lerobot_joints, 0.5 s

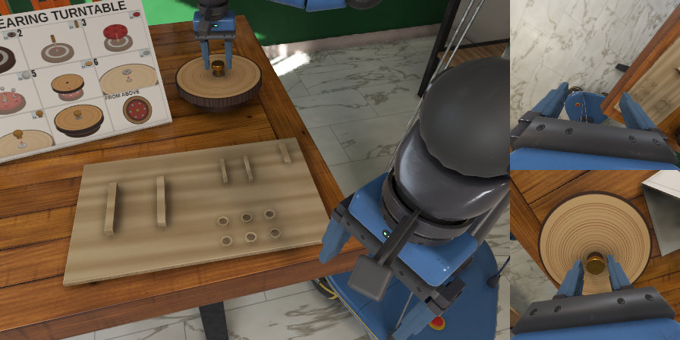R joints 48 9 89 0 -98 74, 358 -523 93, 0 -1 -100, 85 -52 0, 44. L joints -5 18 97 5 -109 -168, 553 159 211, 10 -9 -99, 9 -99 10, 94. Torso joints 757. Base. Camera 760 265 584, -38 -60 -70, -84 55 -1
{"right_j1.pos": 47.6, "right_j2.pos": 9.1, "right_j3.pos": 88.8, "right_j4.pos": -0.4, "right_j5.pos": -97.7, "right_j6.pos": 73.9, "right_grip.pos": 47, "left_j1.pos": -4.8, "left_j2.pos": 18.4, "left_j3.pos": 97.2, "left_j4.pos": 4.8, "left_j5.pos": -109.3, "left_j6.pos": -168.2, "left_grip.pos": 100, "t1.pos": 757.3, "forward.pos": 0.0, "left.pos": 0.0, "turn_left.pos": 0.0}

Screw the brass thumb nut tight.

{"right_j1.pos": 47.8, "right_j2.pos": 6.8, "right_j3.pos": 99.0, "right_j4.pos": 0.0, "right_j5.pos": -101.9, "right_j6.pos": 73.9, "right_grip.pos": 47, "left_j1.pos": -4.7, "left_j2.pos": 18.3, "left_j3.pos": 97.3, "left_j4.pos": 4.9, "left_j5.pos": -109.3, "left_j6.pos": -168.2, "left_grip.pos": 100, "t1.pos": 757.4, "forward.pos": 0.0, "left.pos": 0.0, "turn_left.pos": 0.0}
